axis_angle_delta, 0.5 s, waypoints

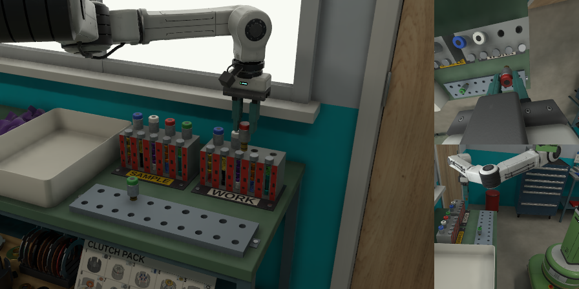R 816 -121 1004, -1 0 -100, -1 -100 0, 27. Base. Camera -131 -412 1434, 84 32 -44, 36 -93 2

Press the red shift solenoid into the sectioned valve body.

position: 8.4 -0.3 -1.9; rotation: 0.05 -0.96 0.29 0.4; gripper: 1.6
base: 0.0 0.0 0.0
